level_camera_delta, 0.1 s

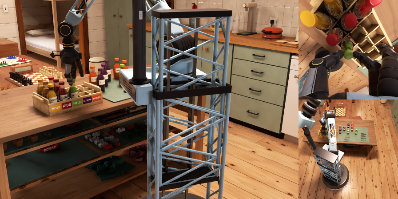R -418 500 1785, 0 100 8, 7 -8 99, 25, tips 0 -25 175, 30 95 176, 0 23 178, -30 95 177. Base. Camera 1464, 0 33 95, 100 0 0

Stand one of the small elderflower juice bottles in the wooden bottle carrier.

R500502501500500500501t500499500m500501500r500500500 B500500500
